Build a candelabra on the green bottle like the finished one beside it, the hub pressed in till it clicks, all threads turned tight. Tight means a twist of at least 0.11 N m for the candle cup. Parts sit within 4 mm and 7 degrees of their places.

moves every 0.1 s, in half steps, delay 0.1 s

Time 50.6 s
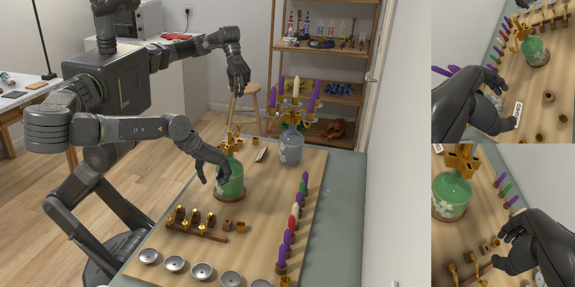C529 R493664476499600500599501517030t515524625i521569626m504569625r487569622l473571609e406599428 L516633589500600500467500595047t514484624i524422625m506423625r490460566l479461560e479610678

R494588502499572498500e538580507
R495588504499570498500
R500568503499550498500
R501548502499524498500
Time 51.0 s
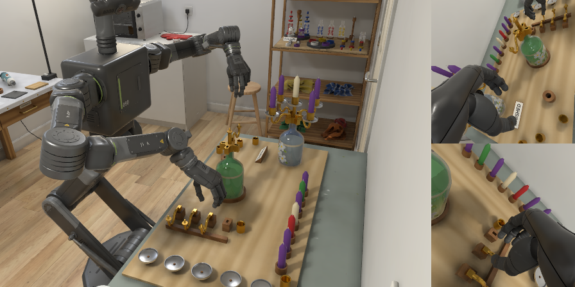C529 R491679476499600500597501474030t515524625i521569626m504569625r487569622l473572609e412610430 L516633588500600500467500595047t514484624i524422625m506423625r490460566l479461560e479610678

R500524497
R499510498
hold
hold
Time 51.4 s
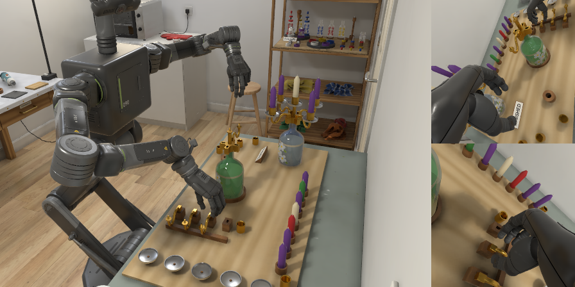C529 R492686476500600500593500464030t515524625i521569626m504569625r487569622l473571609e415614431 L516633589500600500467500595047t514484624i524422625m506423625r490460566l479461560e479610678

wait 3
R500498500
hold
hold
R502508499t500502500i500498500m500499500r500498500l500499500
R502520499t500506500i500494500m500495500r500494500l500495500
R502528499
